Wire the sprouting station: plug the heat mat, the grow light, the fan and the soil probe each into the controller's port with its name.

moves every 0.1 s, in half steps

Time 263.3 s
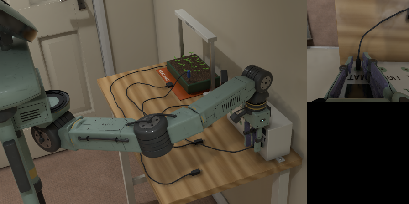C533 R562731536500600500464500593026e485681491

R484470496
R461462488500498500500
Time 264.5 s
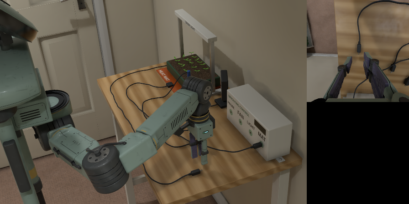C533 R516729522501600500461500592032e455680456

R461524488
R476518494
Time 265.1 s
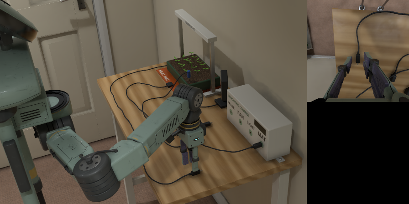C533 R511733520500600500460500592032e451682453

R500522500500502500500
R499542502500504500500
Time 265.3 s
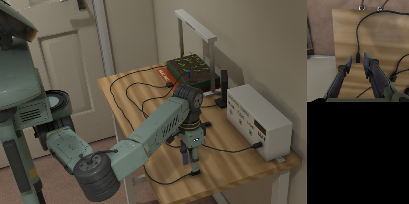C533 R511734520500600500461500592032e451682453

R499544502500506500500
R502532501500506500500
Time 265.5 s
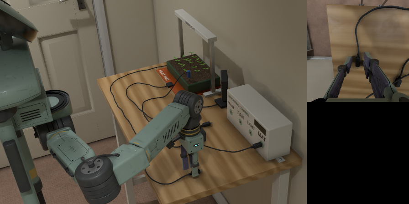C533 R511739521500600500463500593032e451685453

R500516500
hold
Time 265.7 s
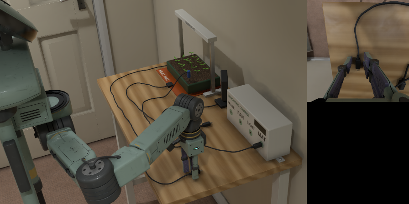C533 R511741521500600500464500593032e451686453

R500500500
R500500500500500500468
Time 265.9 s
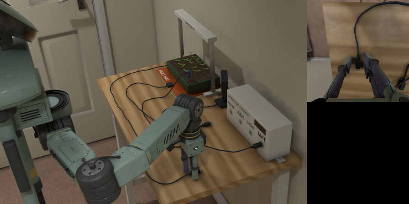C533 R511741521500600500464500593032e451686453

hold
hold
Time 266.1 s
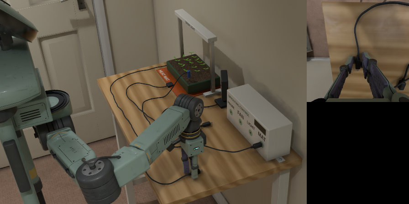C533 R511741521500600500464500593021e451686453

hold
hold
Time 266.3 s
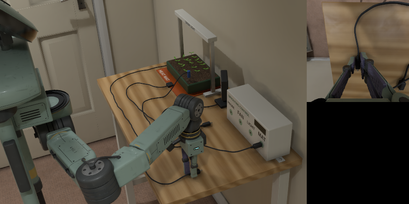C533 R511741521500600500464500593013e451686453

hold
hold
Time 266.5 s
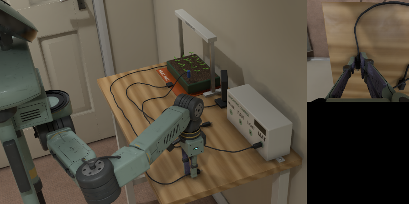C533 R511741521500600500464500593013e451686453

hold
R502496501
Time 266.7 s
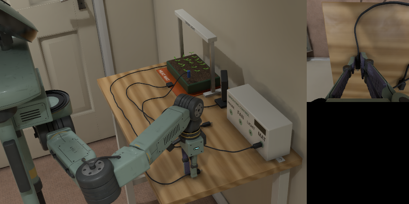C533 R511741521500600500464500593013e451686453

R510474507
R520452518
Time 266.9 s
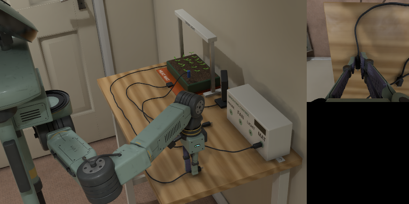C533 R512738522500600500464500593013e452684453

R544446537
R566452554
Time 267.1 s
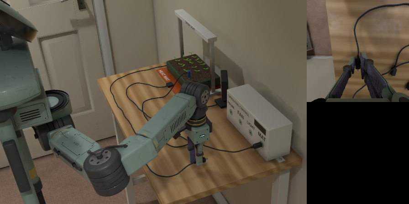C533 R517732526499600500464500593013e457681457

R577468564
R584480568
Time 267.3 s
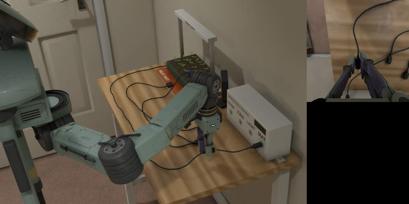C533 R526729534499600500464500593013e465679464

R587490567
R586498564
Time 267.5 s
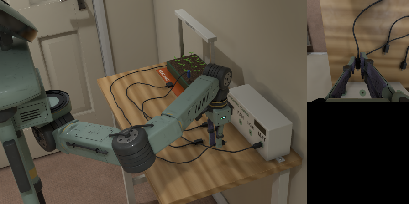C533 R535728541499600500464500593013e473678473

R586506560
R576514548
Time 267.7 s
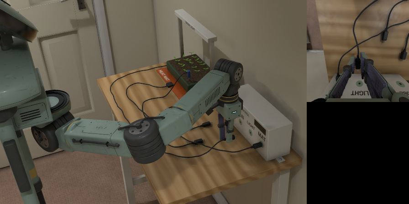C533 R544729547499600500464500593013e480679482

R561516535
R541514520
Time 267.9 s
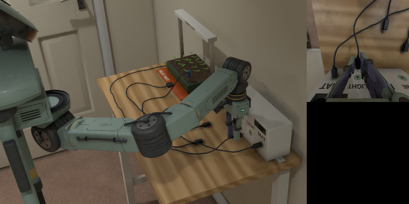C533 R550730551499600500464500593013e484680489

R521508507
hold
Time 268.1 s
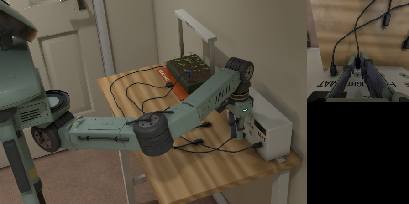C533 R552731551499600500464500593013e485680491

hold
R500500500
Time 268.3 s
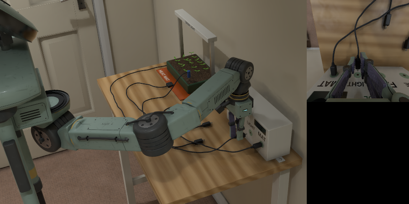C533 R552731551500600500464500593013e485680491

R502500501
R505500503
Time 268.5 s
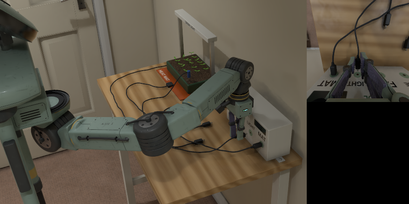C533 R552731551500600500464500593013e485680491

R512500504
R512500504
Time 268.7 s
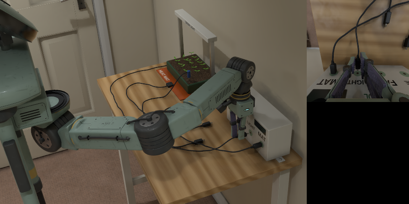C533 R553731552500600500464500593013e486681492

R512500504
R510500503
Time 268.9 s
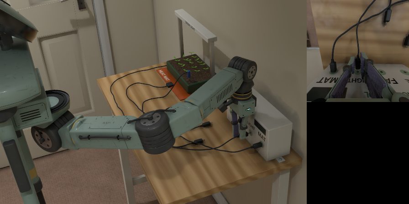C533 R554731552500600500464500593013e486681493

R510500503
R512500504
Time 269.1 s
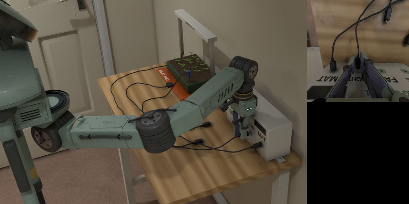C533 R555731552499600500464500593013e487681494

R513502505
R515502506
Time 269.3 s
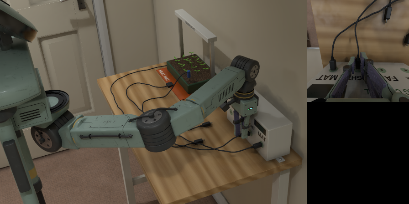C533 R556731553499600499464500593013e487681496

R517502507
hold
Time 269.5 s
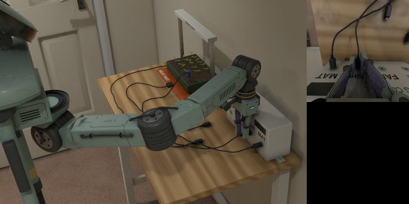C533 R557731553498600499464500593013e488681497

R510502503
R510502503502500496500
hold
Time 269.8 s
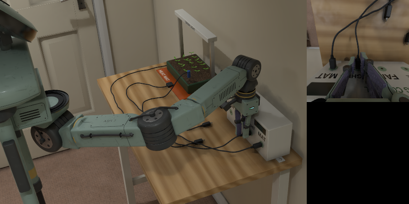C533 R557731553499600499464500593013e488681497

R508502502
R502502501
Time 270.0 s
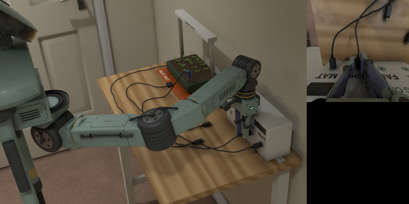C533 R557731553499600500464500593013e488681497

R498502499
R496502498
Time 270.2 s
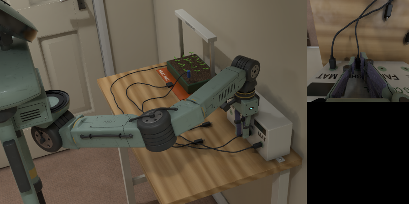C533 R557731553500600500464500593013e488681496

hold
hold
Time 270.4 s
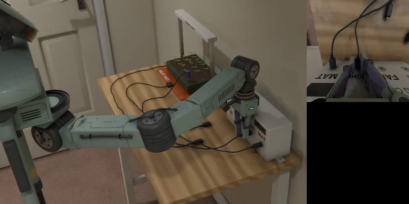C533 R557731553501600500464500593013e487681495

R498500499499500502514
R498500499499500502513
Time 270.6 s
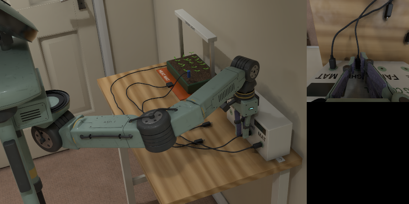C533 R557731553500600500464500593013e487681496

hold
hold
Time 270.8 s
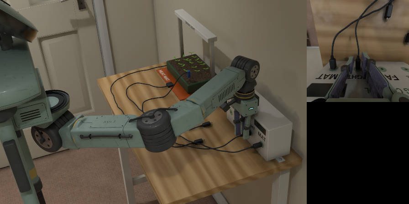C533 R556731553500600500464500593025e487681496

hold
hold
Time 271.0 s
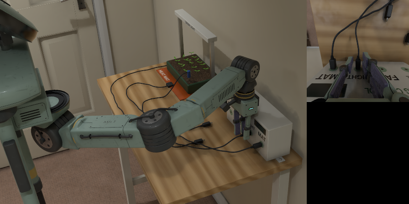C533 R556731553500600500464500593026e487681496

R497496501500500500506
R489474499
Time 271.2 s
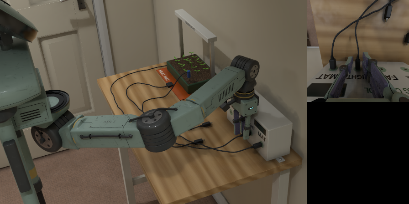C533 R556730553500600500464500593028e487681496

R475454500500502500500
R446460512500504500500
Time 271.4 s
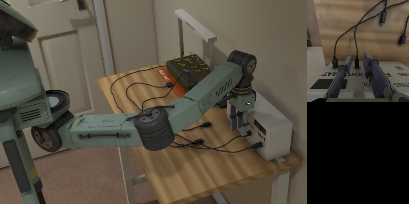C533 R552724553500600500465500594032e486678494

R418484526500504500500
R407514534500504500500
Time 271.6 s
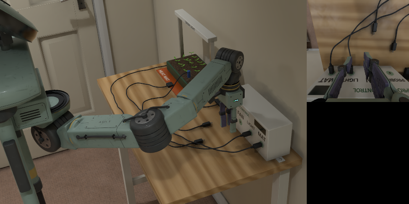C533 R543724556501600500466501594032e484676490

R410532536502504501500
R419546532501504503500
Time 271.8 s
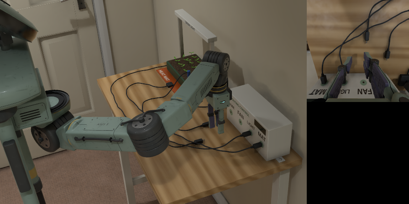C533 R533728560501600500468500595032e482677487

R430552528501504503500
R453548520e499512493
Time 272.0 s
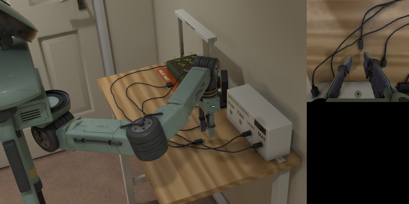C533 R526734563501600500469500595032e482679485

R472542510501502503500
R486536501
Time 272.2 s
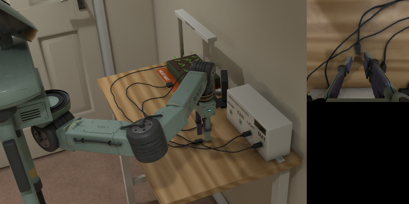C533 R524738563500600500470500595032e481680484

R484534496
R469522490
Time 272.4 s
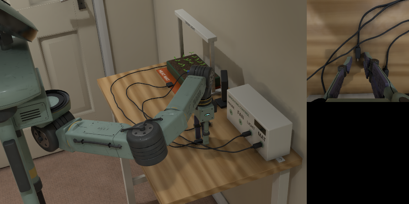C533 R522741562500600500470500595032e481681483

R450508487
R443500483
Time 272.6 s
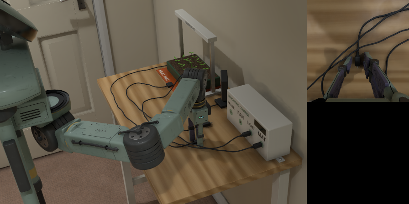C533 R516742561500600500469500595032e479682480

R441500482
R443500483
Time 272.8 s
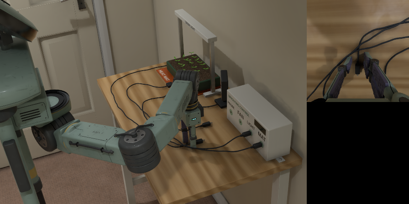C533 R510742559500600500469500595032e476681476

R447496485
R477484492
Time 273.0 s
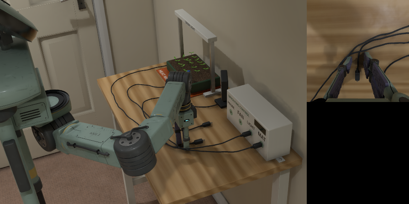C533 R505741557500600500469500595032e474681473

R508470502
R525462509
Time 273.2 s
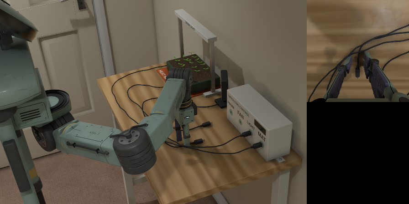C533 R507737558500600500470500595032e474679473

R525460509
R516474504
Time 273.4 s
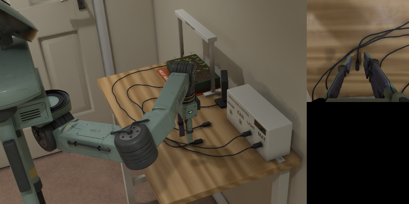C533 R509733559500600500469500595032e475677475

hold
hold
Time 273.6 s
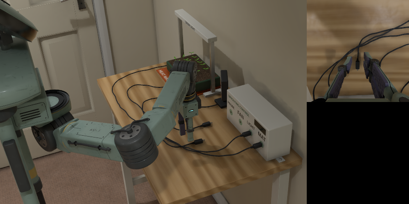C533 R510733559500600500469500595032e475677475

hold
R513500523
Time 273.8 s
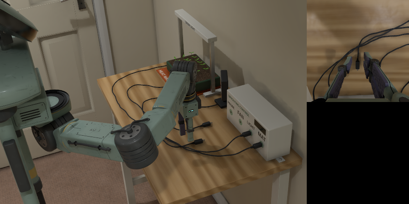C533 R510733559500600500470500595032e475677475

R527500546500498500500
R540500569
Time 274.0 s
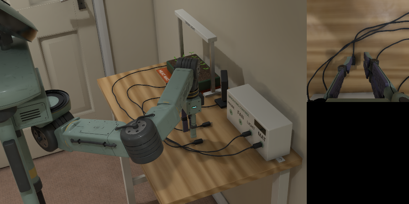C533 R514733565499600500469500595032e478677480

R547500582501496498500
R547500582501496498500
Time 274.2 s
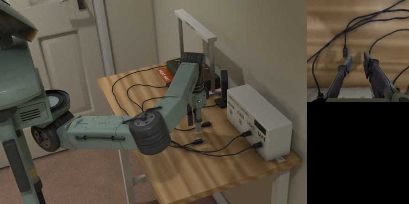C533 R519733575499600500467500595032e483677489

R543500576501496498500
R532500554501496498500
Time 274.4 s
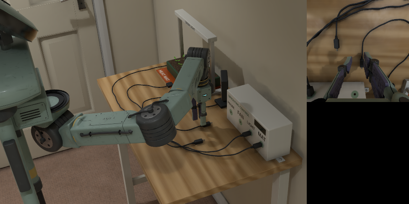C533 R523733582499600500466500594032e487677497

R519500535501496498500
R511500517
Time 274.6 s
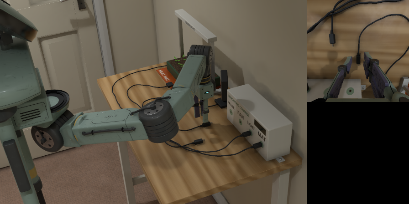C533 R525733585499600500465500594032e489678502

hold
hold
